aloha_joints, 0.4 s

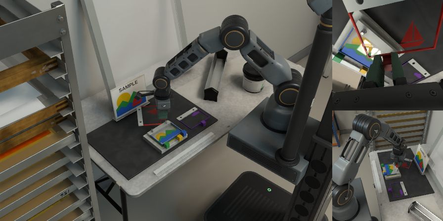R joints -33 40 98 -1 42 -15, 466 261 104, 0 -1 -100, 74 -67 1, 17. Torso joints 477. Base. Camera -363 1212 1206, 49 -58 -65, -76 -65 1
[-0.573, 0.701, 1.703, -0.009, 0.738, -0.259, 0.18, 0.477, 0.000, 0.000, 0.000]

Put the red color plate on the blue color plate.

[-0.738, 0.634, 1.833, -0.004, 0.678, 0.620, 0.00, 0.477, 0.000, 0.000, 0.000]
